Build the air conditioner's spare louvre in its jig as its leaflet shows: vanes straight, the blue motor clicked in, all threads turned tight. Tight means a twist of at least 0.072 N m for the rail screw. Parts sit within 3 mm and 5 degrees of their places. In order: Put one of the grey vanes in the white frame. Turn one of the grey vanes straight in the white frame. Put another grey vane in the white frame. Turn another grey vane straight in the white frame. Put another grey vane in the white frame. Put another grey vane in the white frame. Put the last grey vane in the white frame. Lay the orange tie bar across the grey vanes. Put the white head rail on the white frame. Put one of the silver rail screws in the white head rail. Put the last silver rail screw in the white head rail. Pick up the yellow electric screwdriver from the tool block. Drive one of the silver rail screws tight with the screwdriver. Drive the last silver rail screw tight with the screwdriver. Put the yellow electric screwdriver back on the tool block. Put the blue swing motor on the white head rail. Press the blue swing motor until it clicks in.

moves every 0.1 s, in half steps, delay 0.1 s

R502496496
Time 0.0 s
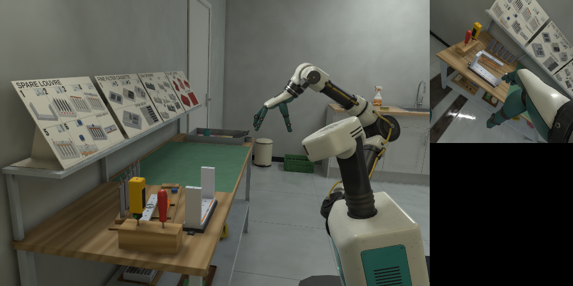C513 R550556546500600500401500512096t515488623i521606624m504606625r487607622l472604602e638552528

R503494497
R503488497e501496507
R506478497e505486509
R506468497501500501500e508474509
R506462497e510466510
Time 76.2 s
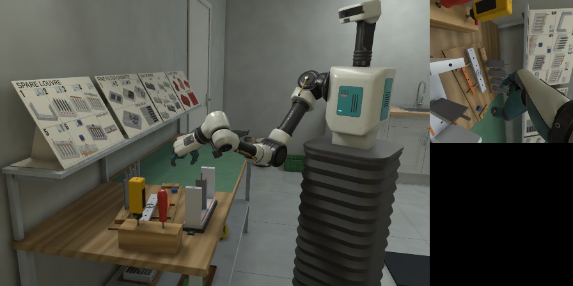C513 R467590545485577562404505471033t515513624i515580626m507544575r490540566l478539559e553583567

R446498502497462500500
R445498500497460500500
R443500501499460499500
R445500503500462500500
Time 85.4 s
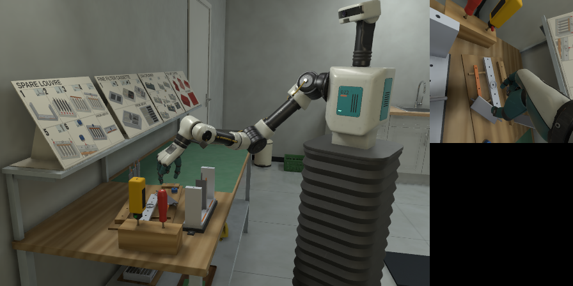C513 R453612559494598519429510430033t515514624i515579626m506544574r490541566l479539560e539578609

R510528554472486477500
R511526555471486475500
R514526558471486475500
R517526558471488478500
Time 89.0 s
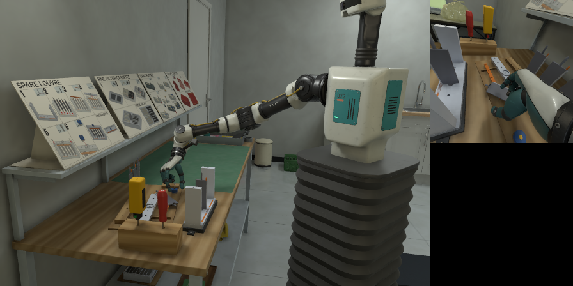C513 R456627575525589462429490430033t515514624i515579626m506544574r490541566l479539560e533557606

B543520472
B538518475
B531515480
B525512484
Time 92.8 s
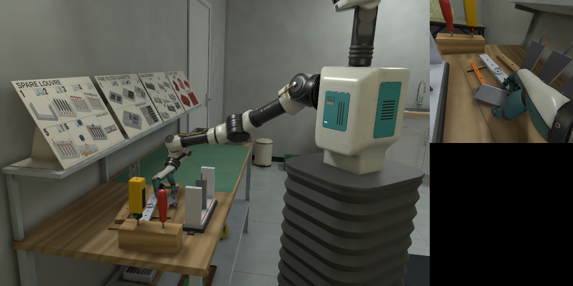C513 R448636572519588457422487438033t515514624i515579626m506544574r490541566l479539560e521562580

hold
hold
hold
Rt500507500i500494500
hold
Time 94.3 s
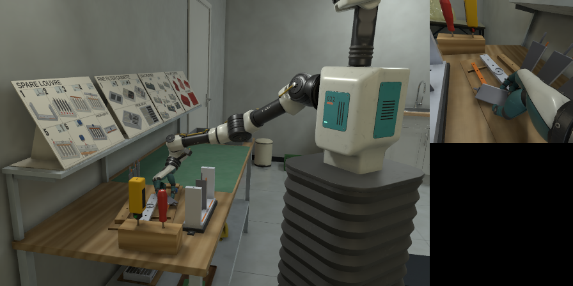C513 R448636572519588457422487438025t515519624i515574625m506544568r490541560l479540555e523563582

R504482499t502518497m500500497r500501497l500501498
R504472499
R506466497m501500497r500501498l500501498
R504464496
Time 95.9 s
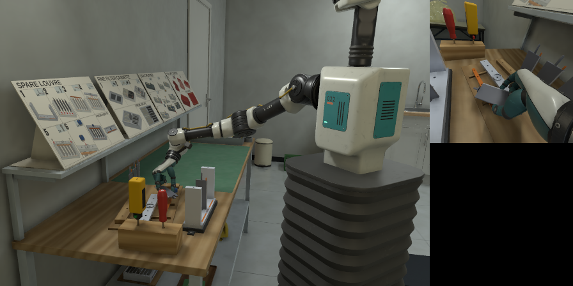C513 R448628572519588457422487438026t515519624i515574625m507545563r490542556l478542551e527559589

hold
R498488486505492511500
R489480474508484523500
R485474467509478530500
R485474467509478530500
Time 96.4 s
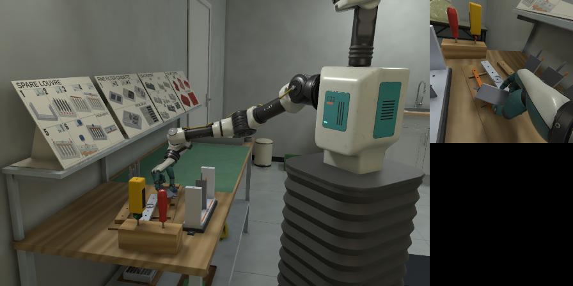C513 R447627570515591461427483434026t515519624i515574625m507545563r490542556l478542551e528559590

R487474466511478531500
R487476466508478531500
R488476467508478531500
R487478469509480530500
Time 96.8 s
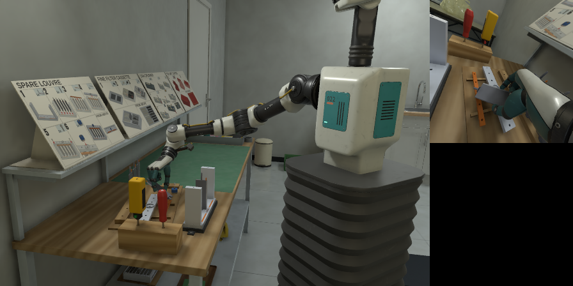C513 R443623564501595468443474422026t515519624i515574625m507545563r490542556l478542551e529558591

R488478467511480531500
R487478466509478533500
R487478469508478531500
R487478469509478530500
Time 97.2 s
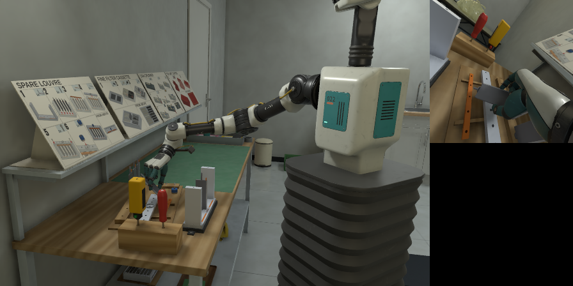C513 R439619558484595474461469413026t515519624i515574625m507545563r490542556l478542551e530557592

R485480470509480530500
R484482468509480533500
R484484468509480533500
R482486467508480531500
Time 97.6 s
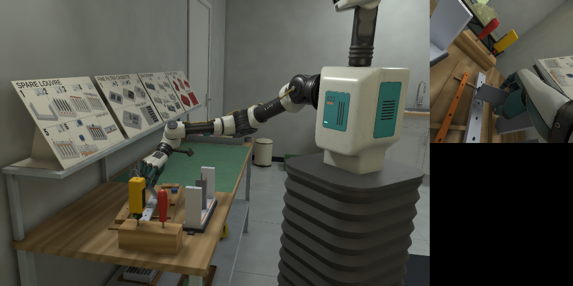C513 R434616551465591476484469406026t515519624i515574625m507545563r490542556l478542551e529559591

R480486467508480531500
R477488470509480530500
R478490471511480531500
R478490471509480533500
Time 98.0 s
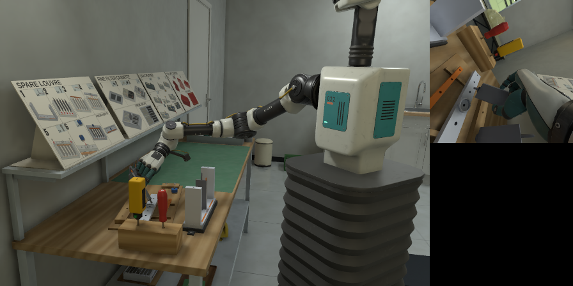C513 R430614546451584476502473404026t515519624i515574625m507545563r490542556l478542551e527561587

R477492470509480533500
R475494468509480533500
R478496468509480530500
R478496468509480530500
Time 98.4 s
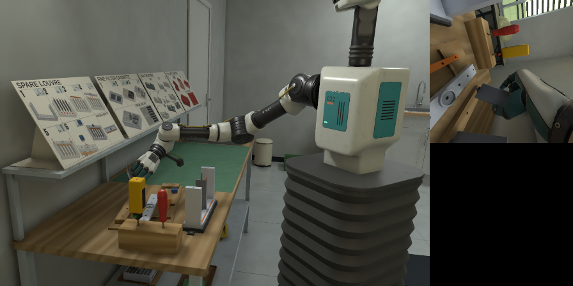C513 R424612540437573473521482404026t515519624i515574625m507545563r490542556l478542551e525565581

R478496471509482530500
R478496471509482530500
R482498476509484527500
R485498478508486523500
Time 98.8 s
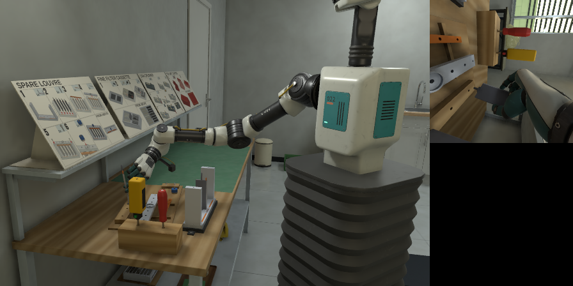C513 R418612533426559467538496408026t515519624i515574625m507545563r490542556l478542551e520568573

R490508487505492514500
R497518491501496507500
R503520497
R503512500
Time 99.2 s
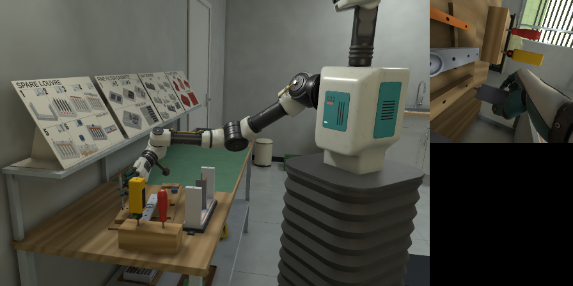C513 R415615531423553465543502410026t515519624i515574625m507545563r490542556l478542551e518569569

R503504500
hold
Rt500518496r500501499
hold
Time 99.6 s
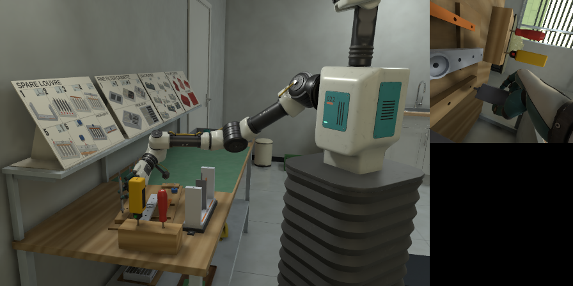C513 R415616531423553465543502410026t515519624i515574625m507545563r490542556l478542551e518569568

R504496499
hold
hold
hold
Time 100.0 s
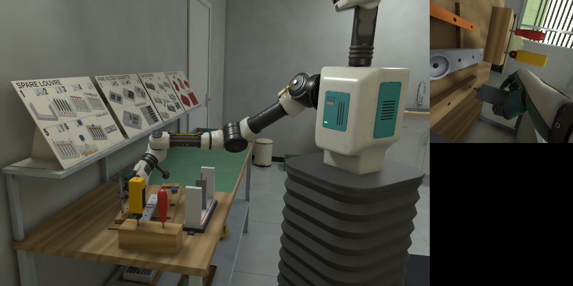C513 R415616531423553465543502410026t515519624i515574625m507545563r490543556l478542551e518569568

R506498500
R507502502
R507502502
R507500502
R506498500
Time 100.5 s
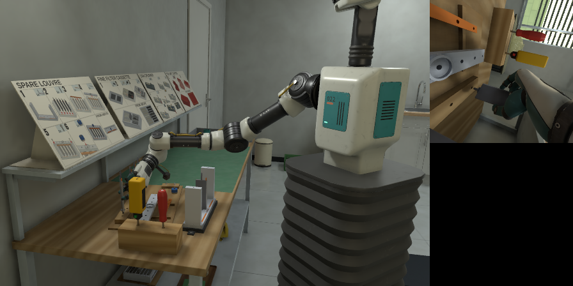C513 R416617531423553465543502410026t515519624i515574625m507545563r490543556l478542551e518569568

hold
hold
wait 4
R504500499t502519496
R503502497
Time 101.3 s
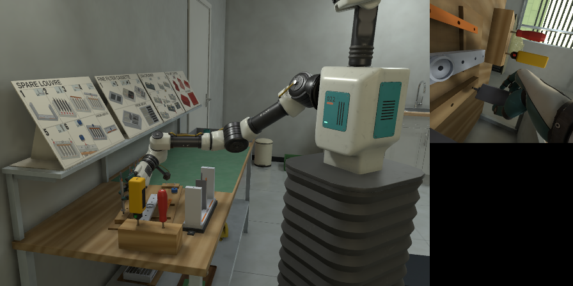C513 R416618532423553465543502410025t515519624i515574625m507545563r490543556l478542551e518569568

R501502499
R503500500501500501500
R503502500
hold
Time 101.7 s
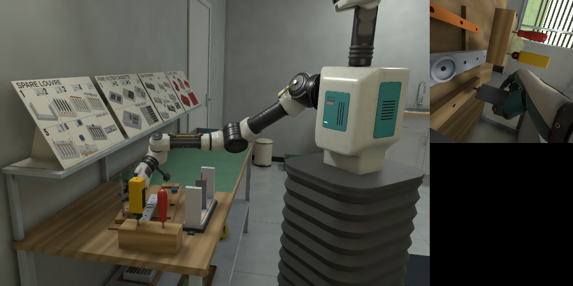C513 R416619532423553465543503410025t515519624i515574625m507545563r490543556l478542551e518570568

R504498499
R504498499
hold
hold
R504494499
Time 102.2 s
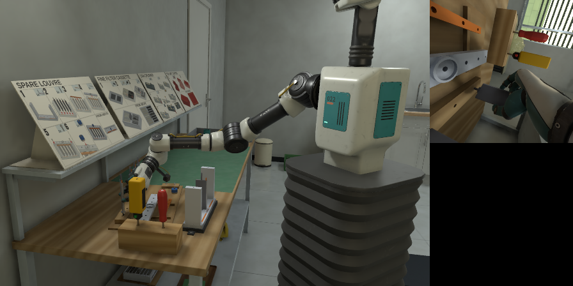C513 R416619532423553465543503410025t514519624i515574625m507545563r490543556l478542551e518570567

R504490499
R501490499497500503500
R500492497496500504500
hold
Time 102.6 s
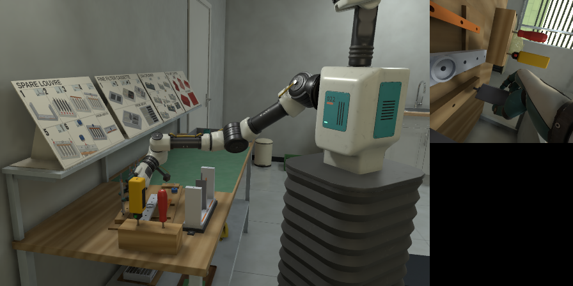C513 R416619532422551464543502410025t515519624i515574625m507545563r490543556l478542551e518570568

hold
R503496497499500501500
hold
hold
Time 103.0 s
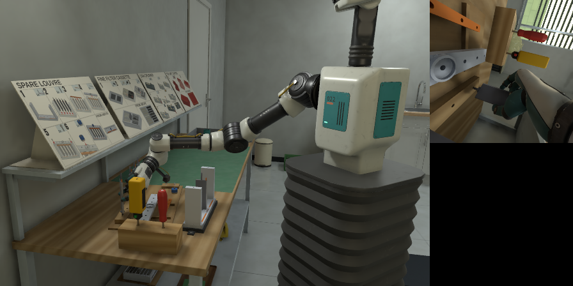C513 R416619531422550464543501410025t515519624i515574625m507545563r490543556l478542551e518570568

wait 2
R504496499
R506498500
R506500500
R504502499
R503502497
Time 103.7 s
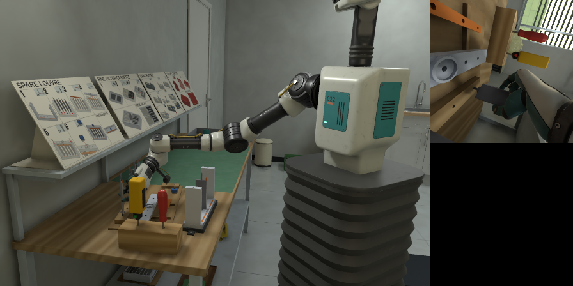C513 R416619531422550464543501410025t515519624i515574625m507545563r490543556l478542551e518570568

R503500497
R503498500
hold
hold
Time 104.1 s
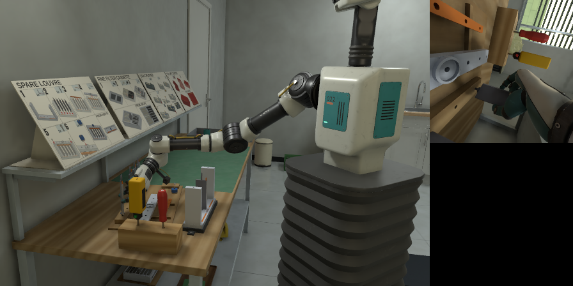C513 R416620531422550464543501410025t515519624i515574625m507545563r490543556l478542551e518570567

hold
R504500499
R504504499
R503508497
R503506497
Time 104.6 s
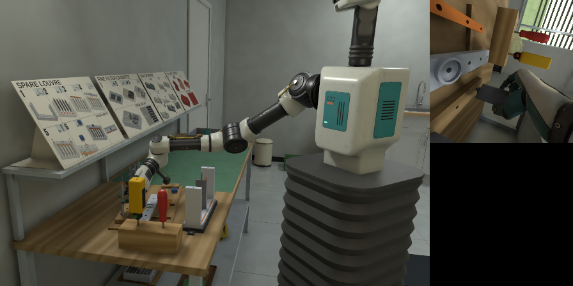C513 R416621531422550464543501410025t515519624i515574625m507545563r490543556l478542551e517570566

R503504497
hold
hold
hold
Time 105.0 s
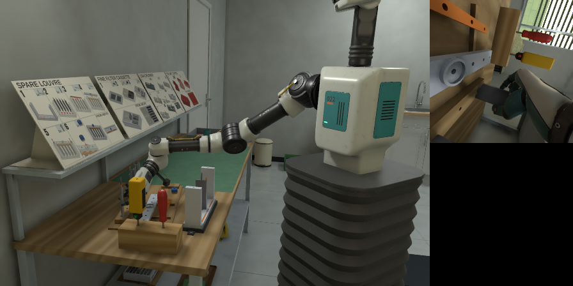C513 R416623531422550464543501410026t515519624i515574625m507545563r490543556l478542551e517570565

hold
Rt501514497i501487498
Rt500505499i500496499
Rt500499500i500501500
Rt500497500i500503500
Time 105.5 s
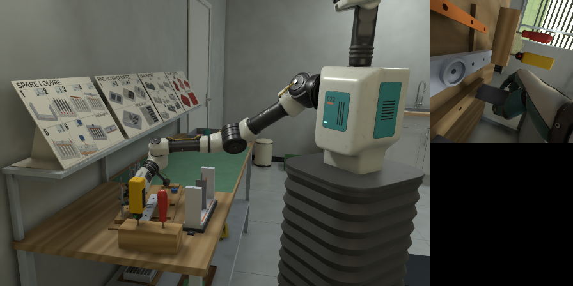C513 R416623531422550464543501410026t515518624i514575625m507545563r490543556l478542551e517570565

Rt500495500i500504500
hold
Rm500499502r500499502l500499501
Rt500499500m500499506r500498504l501498503
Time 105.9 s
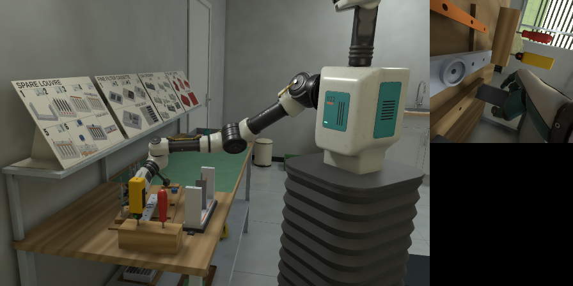C513 R416623531422550464543501410033t515513624i514579625m507544563r490543556l478542551e517570565

Rr500497505l501498506
Rm500500506r500499506l501499503
Rt500501500m499500506l500500502
Rr500500502l500500502
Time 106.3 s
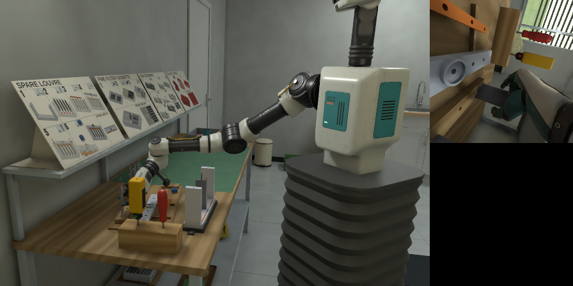C513 R416623531422550464543501410033t515513624i514579625m507543570r490540562l479540556e517570565

Rr500500502
Ri501500500m500500501r500500502
R513488505l500500502
R529478513r500500502
R541472514500504497500
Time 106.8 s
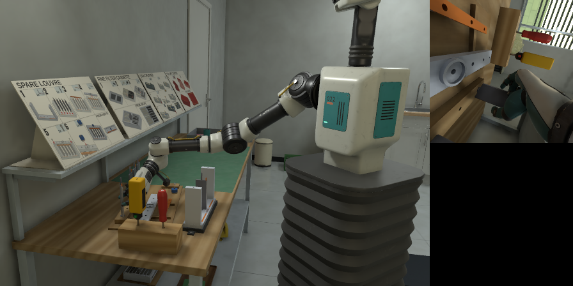C513 R416622531422550464543501410032t515514624i515579625m506543574r490541565l478540558e517570566

R541468502497512491500l501499501
R530470488493520487500
R519474479492528483500
R509478475491532481500
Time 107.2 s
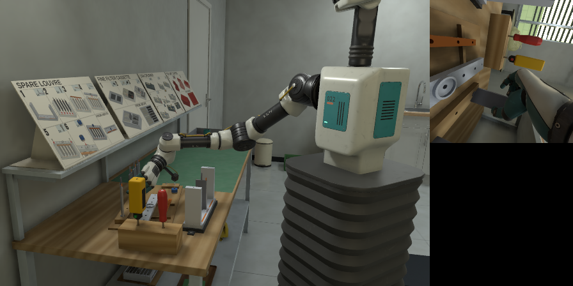C513 R423617532422555470533496406032t515514624i515579625m506543574r490541566l479539560e529571580

R502478473489534483500
R499478476488534484500
R499478479488534484500
R498478483486534483500
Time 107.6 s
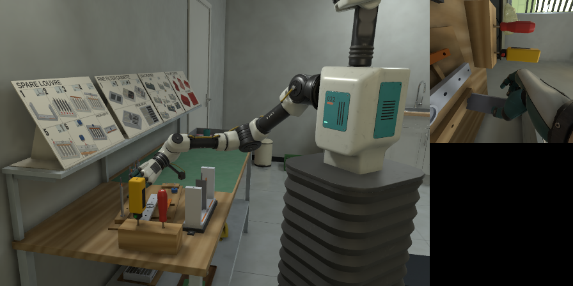C513 R423613528424563484510486401032t515514624i515579625m506543574r490541566l479539560e533574580

R496476484485534484500
R496478484485534487500
R498478486486534488500
R495478489486534488500
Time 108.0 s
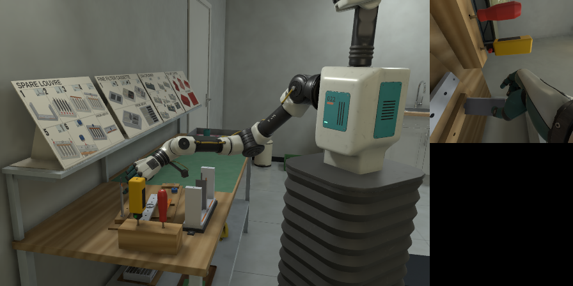C513 R423610526428569494487478403032t515514624i515579625m506543574r490541566l479539560e535577577

R495478491486536488500
R495478491486536488500
R494478494486536488500
R493480496488536490500
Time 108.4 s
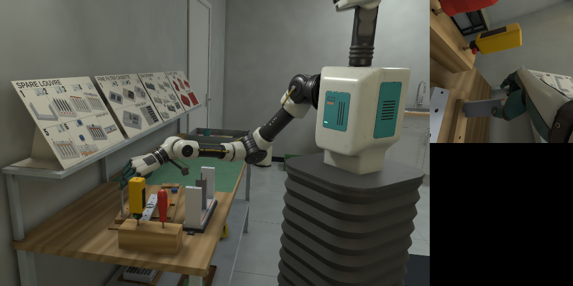C513 R421606525435576504459470414032t515514624i515579625m506543574r490541566l479539560e536583569

R494482497486536491500
R493482498486536491500
R493482501488538490500
R492482500489538491500
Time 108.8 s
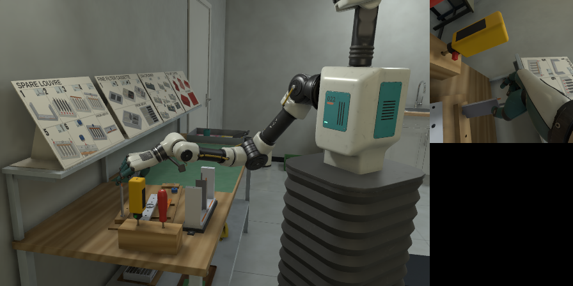C513 R420603525441580511440466427032t515514624i515579625m506543574r490541566l479539560e536586564

R493482498489538491500
R494484500487538493500
R494486503487536493500
R493486501489536494500
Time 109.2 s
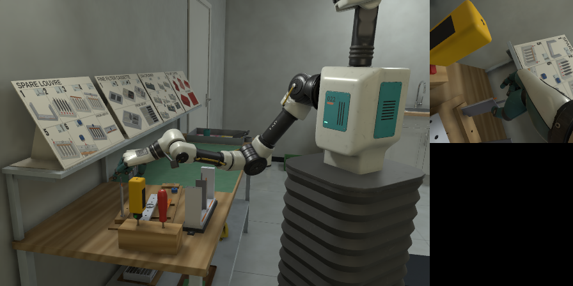C513 R418601526452586518419465452032t515514624i515579625m506543574r490541566l479539560e533588553

R493484501489536494500
R493486501490538493500
R494486503489538491500
R494488503487536493500
